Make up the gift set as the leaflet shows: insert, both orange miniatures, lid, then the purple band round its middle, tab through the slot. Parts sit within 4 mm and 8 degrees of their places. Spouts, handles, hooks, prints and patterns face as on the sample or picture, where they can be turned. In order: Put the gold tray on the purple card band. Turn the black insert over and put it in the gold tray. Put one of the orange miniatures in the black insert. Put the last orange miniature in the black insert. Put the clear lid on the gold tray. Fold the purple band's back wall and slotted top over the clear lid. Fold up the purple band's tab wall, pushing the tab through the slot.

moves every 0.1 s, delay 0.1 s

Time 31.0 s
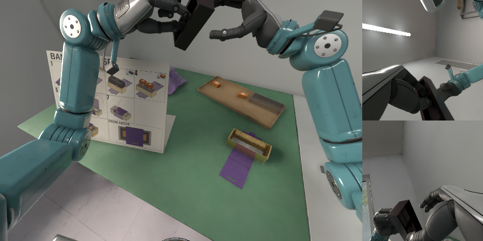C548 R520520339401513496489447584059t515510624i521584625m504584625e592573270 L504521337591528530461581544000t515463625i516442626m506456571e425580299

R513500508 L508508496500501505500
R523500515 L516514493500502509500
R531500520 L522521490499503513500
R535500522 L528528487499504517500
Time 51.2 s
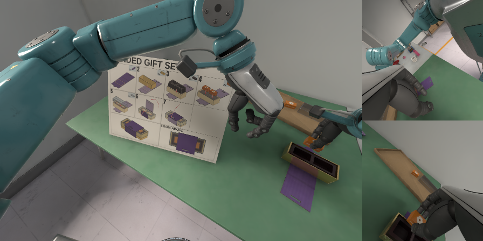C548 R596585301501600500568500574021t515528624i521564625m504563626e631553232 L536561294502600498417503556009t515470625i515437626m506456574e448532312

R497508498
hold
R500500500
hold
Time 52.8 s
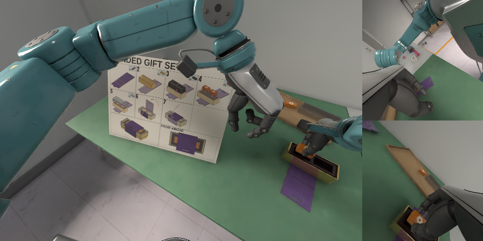C548 R594590300504600497563500577021t515528624i521564625m504563626e630555233 L536561294502600498417503556009t515470625i515437626m506456574e448532312

R500506500
R500506500
R500506500
R500504500
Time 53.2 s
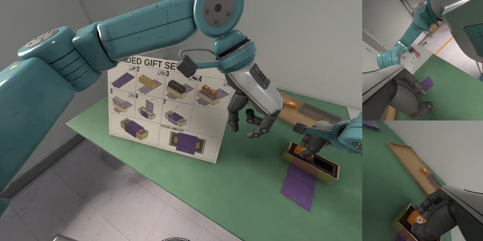C548 R594592300505600496563500578021t515528624i521564625m504563626e630556233 L536561294502600498417503556009t515470625i515437626m506456574e448532312

hold
hold
R500501500t500502499
Rt500501500i500499500m500499500
R500501500t500499500i500501500m500501500
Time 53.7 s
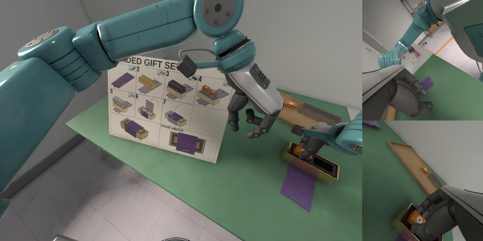C548 R594593300505600496563500578021t515528624i521564625m504563626e630556233 L536561294502600498417503556009t515470625i515437626m506456574e448532312

Rt500499500i500502500m500502500
Rt500498500i500503500m500503500
R500499500t500497500i500503500m500503500
R500494500t500494500i500507500m500507500
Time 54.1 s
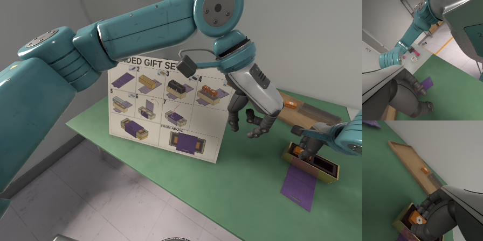C548 R594593300505600496563500578024t515526624i521566625m504565626e630556233 L536561294502600498417503556009t515470625i515437626m506456574e448532312

R501487501i500507500m500508499
R504481509500499500500i500505501
R508479519500498500500m500503500
R513485532501498501500e497493512
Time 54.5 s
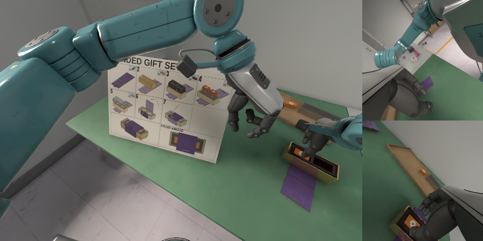C548 R595589301505600496563500578037t515521624i521573625m504573625e630555234 L536561294502600498417503556009t515470625i515437626m506456574e448532312

R518493541501498501500
R521499545501497501500
R521501546501497501500
R520501546502497501500
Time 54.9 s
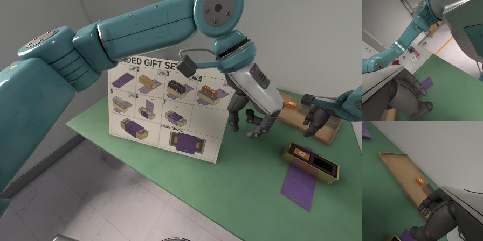C548 R602585317503600497560501580038t515520624i521573626m504574626e627553241 L536561294502600498417503556009t515470625i515437626m506456574e448532312

R520500547502497500500
R521501546502497500500
R521501546501497501500e484495526
R521501547502497501500e481493528
